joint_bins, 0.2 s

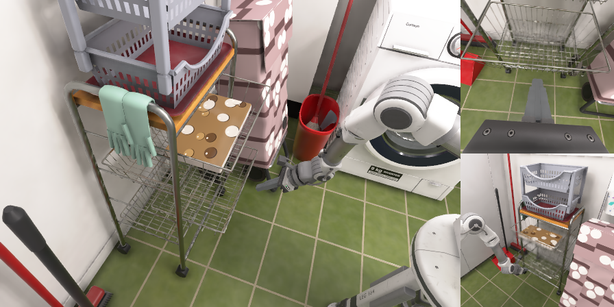R joints 9 70 -13 101 148 39 24, 603 -156 426, 68 1 -73, 1 -100 0, 0. Torso joints 17. Camera 546 506 1258, 18 -67 -72, -94 -33 8

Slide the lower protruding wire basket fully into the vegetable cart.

129 136 128 121 129 129 128 1 128
